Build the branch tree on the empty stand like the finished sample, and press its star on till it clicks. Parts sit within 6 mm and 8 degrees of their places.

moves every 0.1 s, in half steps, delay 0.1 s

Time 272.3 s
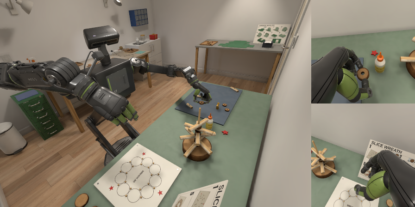C533 R468573346525591534581500441018t515523624i515570625m506543575r490540566l479539560e366539372 L556631441487589457404500529015t518475606i517433608m506456571r490459562l479461557e519613542

L471428407e520474398
L470428409
L468428408
L470430409
L470430409
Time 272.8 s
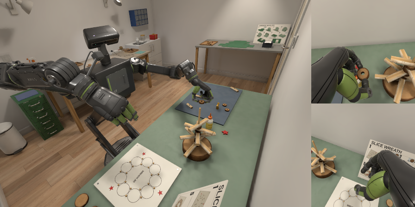C533 R468573346525591534581500441018t515523624i515570625m506543575r490540566l479539560e366538372 L548612415486589457404500529015t518475606i517433608m506456571r490459562l479461557e523606514

L469430410
L471432416
L475440429
L482458451
L490474470
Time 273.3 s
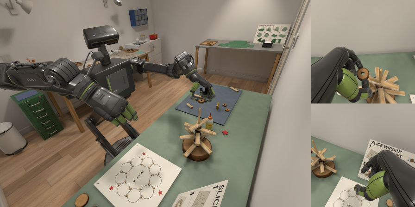C533 R468573346525591534581500441018t515523624i515570625m506543575r490540566l479539560e366538372 L541596392486589457404500530015t518475606i517433608m506456571r490459562l479461557e519592489

L496488489
hold
hold
hold
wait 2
L500498504
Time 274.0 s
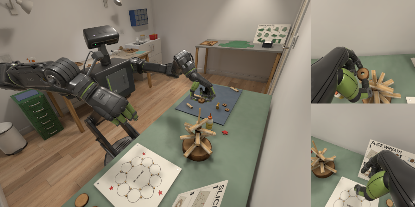C533 R468573346525591534581500441018t515523624i515570625m506543575r490540566l479539560e366538372 L541594390487589457404500529015t518475606i517433608m506456571r490459562l479461557e517590485

hold
hold
L500498504
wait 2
L497498496
L493500487e496490491
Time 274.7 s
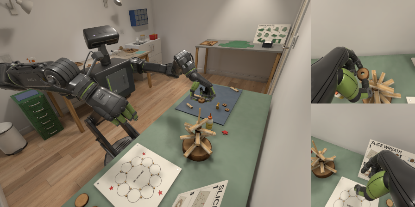C533 R468573346525591534581500441018t515523624i515570625m506543575r490540566l479539560e366538372 L541594390487589457404500529015t518475606i517433608m506456571r490459562l479461557e517590485

L488502480e492490485
L488504478
L490506479
L492510485
L496510494
